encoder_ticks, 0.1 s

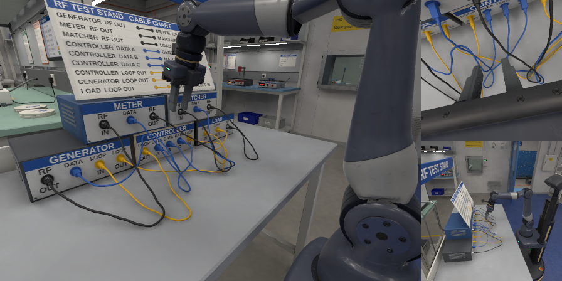R joints -6 18 68 -2 76 7, 549 47 218, 32 0 -95, 0 -100 0, 33. Torso joints 376. Base. Camera 87 426 319, 63 -71 -33, -74 -67 2
1975,2251,2825,2024,2907,2123,33,376,0,0,2048

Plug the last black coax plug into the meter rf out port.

1964,2165,2913,2025,2947,2134,51,376,0,0,2048
